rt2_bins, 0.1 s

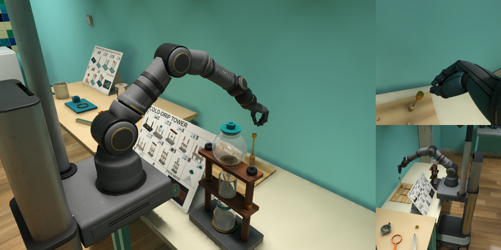R 663 -56 224, 19 20 -96, 71 -70 0, 0, tips 13 33 105, 17 47 105, 3 42 105. Base. Camera -220 -625 708, 59 68 -44, 75 -66 -1

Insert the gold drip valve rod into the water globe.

0 128 128 128 128 128 128 255 129 133 126 128 126 127 129 126 127 128 128 128
